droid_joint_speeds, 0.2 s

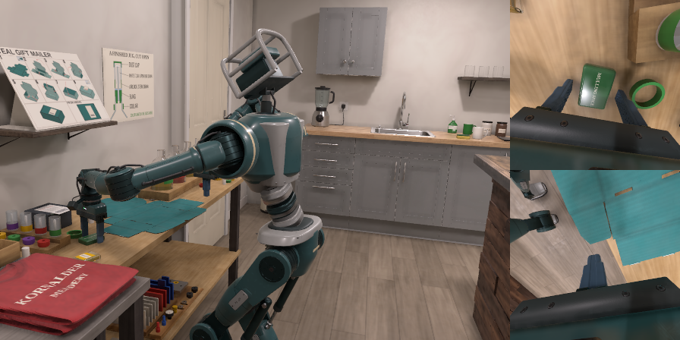R joints -61 140 34 111 102 -50 -32, 416 -240 69, -1 0 -100, 100 -5 -1, 0. L joints 65 45 -75 76 74 -83 111, 529 306 18, 0 0 -100, 99 -16 0, 76. Torso joints 347. Base. Camera -606 1353 574, 43 -88 -20, -89 -45 4

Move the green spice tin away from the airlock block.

[0.00, 0.00, 0.00, 0.00, 0.00, 0.00, 0.00, 1.00, -0.02, -0.02, 0.00, -0.04, -0.01, 0.02, -0.01, 0.31, 0.000, 0.000, 0.000, 0.00]
